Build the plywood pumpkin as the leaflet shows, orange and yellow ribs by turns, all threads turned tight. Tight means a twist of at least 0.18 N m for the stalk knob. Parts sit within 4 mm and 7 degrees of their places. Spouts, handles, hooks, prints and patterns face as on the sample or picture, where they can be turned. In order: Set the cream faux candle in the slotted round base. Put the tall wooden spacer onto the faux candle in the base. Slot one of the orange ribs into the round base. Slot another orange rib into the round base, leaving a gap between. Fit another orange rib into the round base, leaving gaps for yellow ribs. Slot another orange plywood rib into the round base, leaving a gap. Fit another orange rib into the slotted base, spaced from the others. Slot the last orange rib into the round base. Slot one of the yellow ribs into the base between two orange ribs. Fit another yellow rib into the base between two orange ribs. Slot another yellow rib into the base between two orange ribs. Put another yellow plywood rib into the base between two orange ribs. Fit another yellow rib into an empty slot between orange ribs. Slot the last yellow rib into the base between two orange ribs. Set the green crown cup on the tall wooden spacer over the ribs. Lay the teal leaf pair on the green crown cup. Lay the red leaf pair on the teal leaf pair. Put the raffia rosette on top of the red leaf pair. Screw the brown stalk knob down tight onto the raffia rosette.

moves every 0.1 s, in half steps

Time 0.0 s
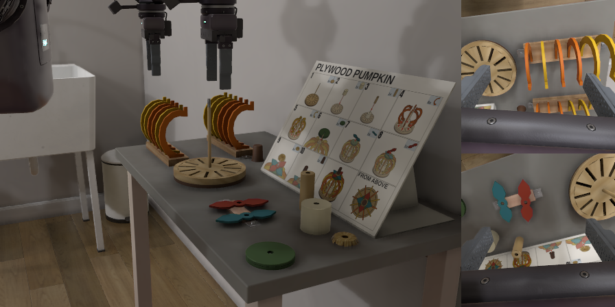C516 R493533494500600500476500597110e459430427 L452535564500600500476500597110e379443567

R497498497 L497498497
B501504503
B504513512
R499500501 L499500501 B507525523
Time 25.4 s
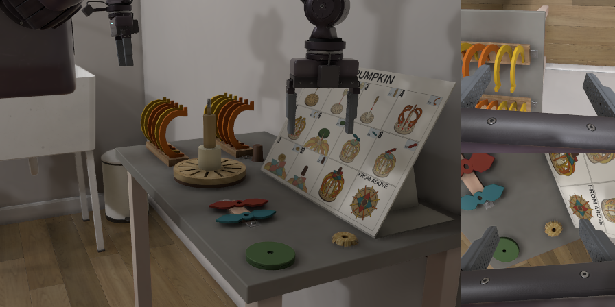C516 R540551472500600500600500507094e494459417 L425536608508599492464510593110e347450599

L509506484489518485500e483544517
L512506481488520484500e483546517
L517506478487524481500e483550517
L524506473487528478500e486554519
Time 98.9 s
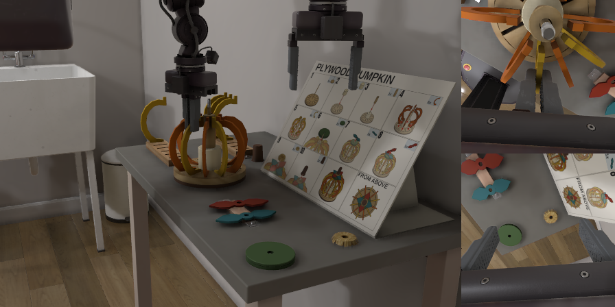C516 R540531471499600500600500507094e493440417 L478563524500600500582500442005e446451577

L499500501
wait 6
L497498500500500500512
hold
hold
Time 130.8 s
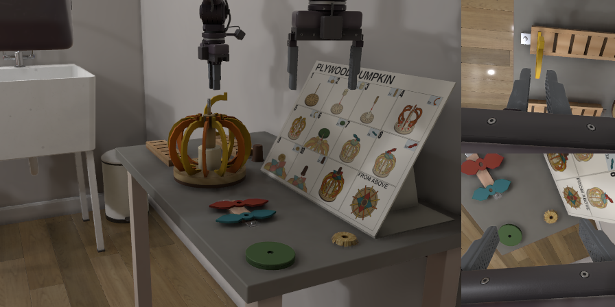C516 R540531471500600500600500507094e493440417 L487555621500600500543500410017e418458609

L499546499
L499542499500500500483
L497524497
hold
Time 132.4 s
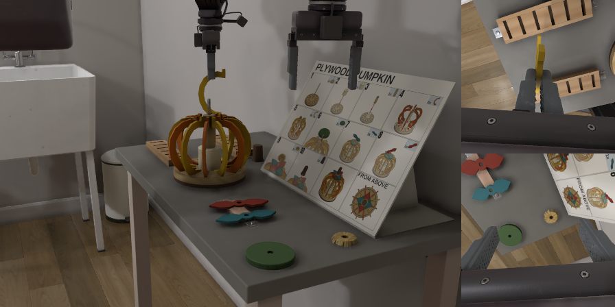C516 R540531471500600500600500507094e493440417 L485543600500600501499501400005e414450609

L487438390499570501500e509454478
L487440390499570501500e511454475
L486440392500568500500e515454471
L486440392500568500500e521460468
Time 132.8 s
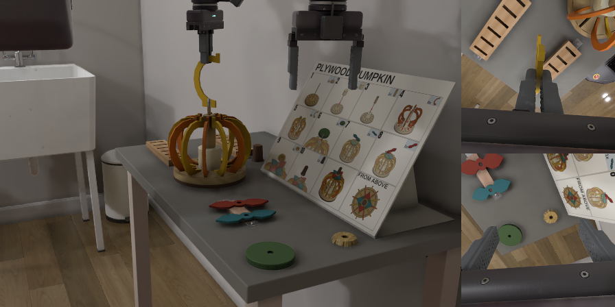C516 R540531471499600500600501507094e493440417 L483529576501600501449501414005e416440604

L486448389499570501500e523464465
L486464389499570501500e530470460
L490500406497560500500e536488465
L491542425497548500500
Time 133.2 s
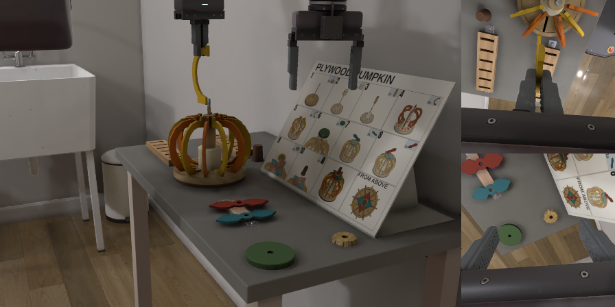C516 R540531471500600500600500507094e493440417 L481526554500600500414500448005e421433596

L494582455499530499500
L496610480500514500500
L497614495
L497604500
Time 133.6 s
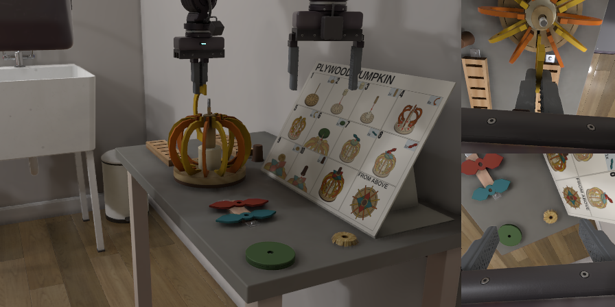C516 R540531471499600500600501507094e493440417 L481549550499600500409499458005e431443594

L496574502500500497500
L496544499
L497518500
hold
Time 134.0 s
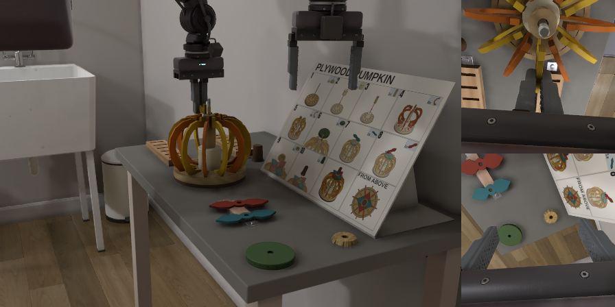C516 R540531471500600500600500507094e493440417 L480558549500600500409500458005e434450594

hold
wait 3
L497498503
hold
hold
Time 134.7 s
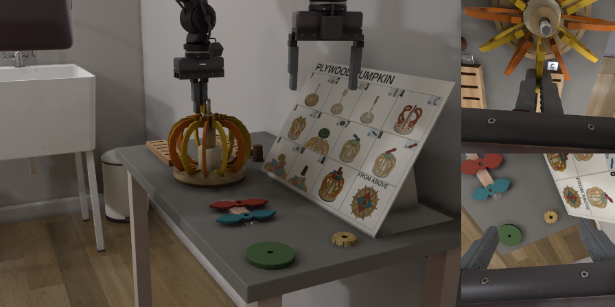C516 R540531471499600500600501507094e493440417 L480558550500600500409500458005e434450594

hold
L496500502
L496504502
L496506502
L497506500
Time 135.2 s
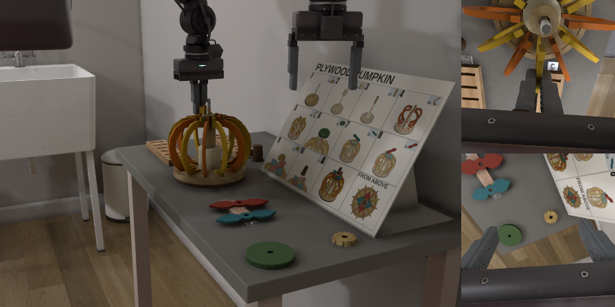C516 R540531471499600500600500507094e493440417 L480559550500600500409500458005e434450594

L497508500
L497510500
L497510500
L497510500
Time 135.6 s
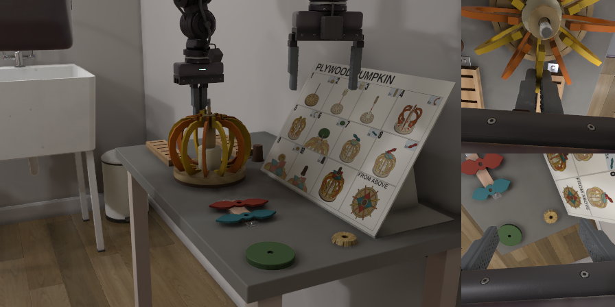C516 R540531471499600500600500507094e493440417 L480561550500600500409500458005e434452594

L497510500
L497508500
L499504501
L499502501
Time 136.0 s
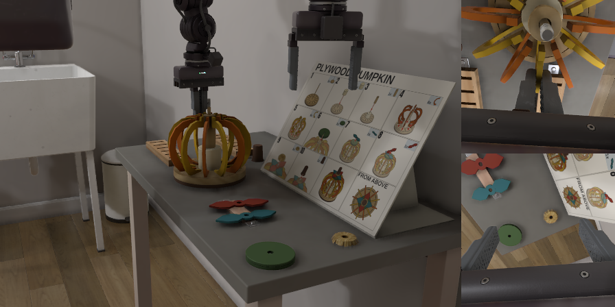C516 R540531471499600500600500507094e493440417 L480563550500600500409500458005e435453594

hold
hold
hold
hold
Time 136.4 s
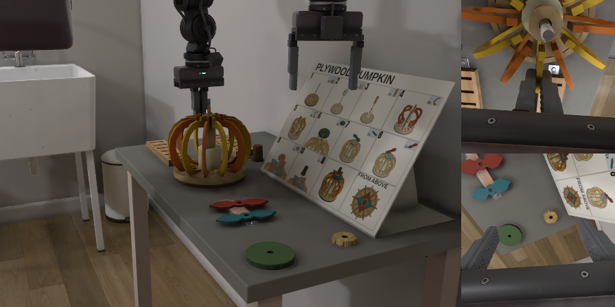C516 R540531471499600500600500507094e493440417 L480563550500600500409500458005e435453594

hold
hold
hold
L496498502500500500512
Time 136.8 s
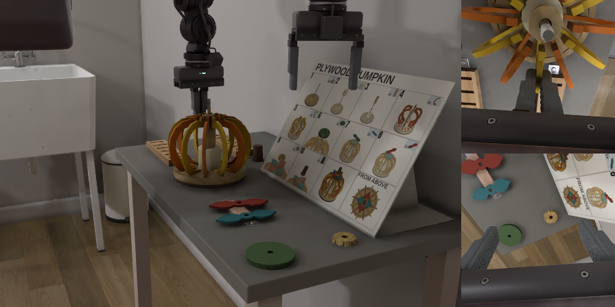C516 R540531471499600500600501507094e493440417 L480563550500600500409500458005e435453594

hold
hold
hold
hold
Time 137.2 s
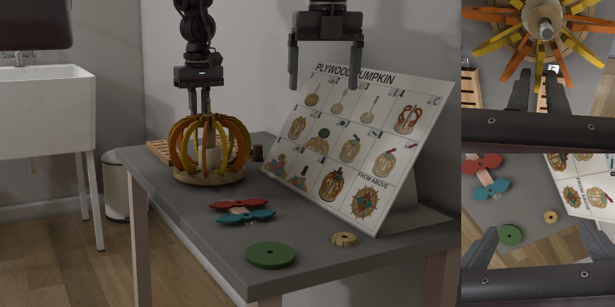C516 R540531471499600500600501507094e493440417 L480563550500600500409500458017e435453594

hold
R496500499 L497498500
R491508492 L497486500
R485518484 L497470500
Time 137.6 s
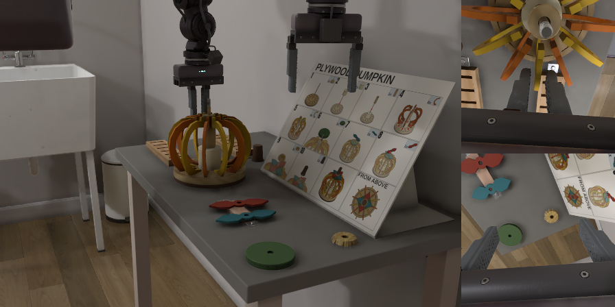C516 R540532471500600500600500507094e493440416 L480562550500600500409500458017e435452594

R472540465e498536463 L499458504500494500500
R461562444e492552442 L499456513500484500523e486476504
R453576432e484566433 L506468527500462500500
R450582429e476568431 L508486542500442500500
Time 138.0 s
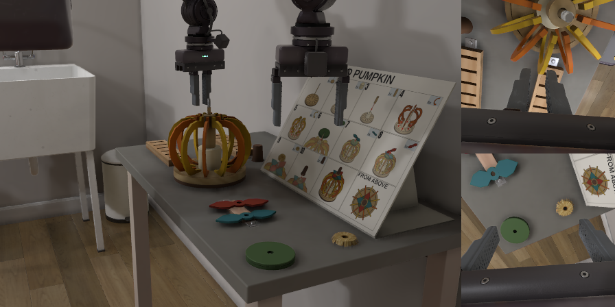C516 R531547458500600500600500507094e491450404 L481553554500600500420500440018e431448596

R450586429e469568435 L512496556500426500500
R450584432500500497500e461570439 L515496564499414499500
R450584429e454566441 L513496567500410500500
R450586429e457552452 L513496567500412500500
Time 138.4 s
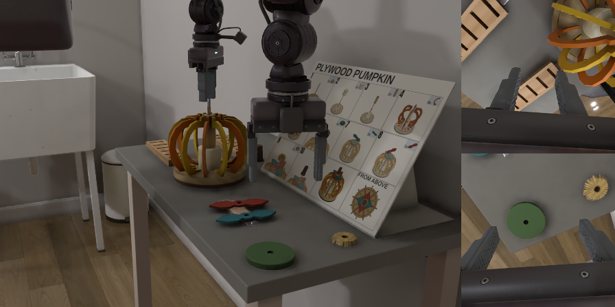C516 R521567442501600500600499507094e481466389 L485553568500600500472500404040e426452601

R460590443e472534475 L515496564500412500500
R473590461e494526495 L515496564500410500500e498514506
R486570480 L516496567500410500500e495518509
R493544493 L516496567501412499500e494520510
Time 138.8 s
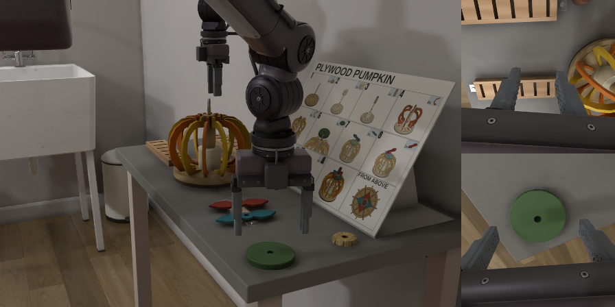C516 R516584434500600500600500507094e478472385 L489552582500600500539500408040e423455605

R497520500 L513498567500412500500
L514494566500412500500
L512494559501416499500
L511496555501424499500e505504497
